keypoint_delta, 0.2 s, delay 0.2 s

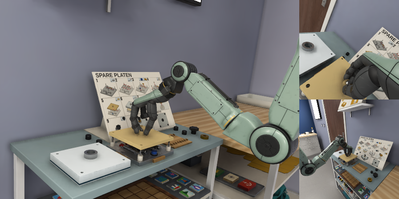R -1 290 897, -3 100 0, -86 -3 51, 13, tips 19 38 149, 31 70 150, 8 70 150, -14 52 68. Base. Camera 377, 2 19 98, 100 -9 0

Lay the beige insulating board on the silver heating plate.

R500504500489500507511501493t500518495i498491496m499491496r500500500
